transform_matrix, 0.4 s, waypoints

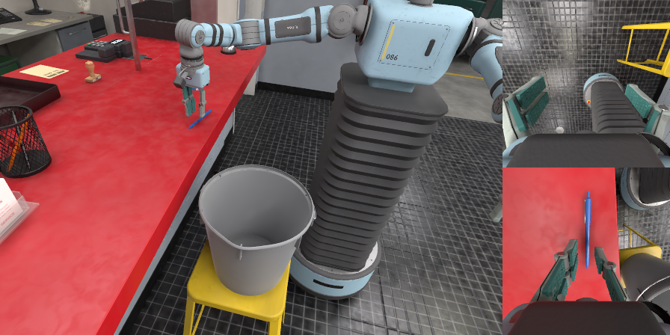R 279 -603 976, -10 -1 -100, 17 99 -3, 28. L 552 212 993, 0 0 -100, 0 -100 0, 120. Camera 1061 -282 1403, -78 -13 -61, -22 97 7
right matrix: -0.981 0.168 -0.096 0.279 0.170 0.985 -0.013 -0.603 0.092 -0.029 -0.995 0.976; gripper: 0.028
left matrix: 1.000 0.000 0.000 0.552 0.000 -1.000 0.000 0.212 0.000 0.000 -1.000 0.993; gripper: 0.120

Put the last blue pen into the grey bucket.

right matrix: -0.980 0.173 -0.100 0.279 0.174 0.985 -0.004 -0.602 0.097 -0.021 -0.995 0.950; gripper: 0.023
left matrix: 1.000 -0.001 0.000 0.552 -0.001 -1.000 0.000 0.212 0.000 0.000 -1.000 0.993
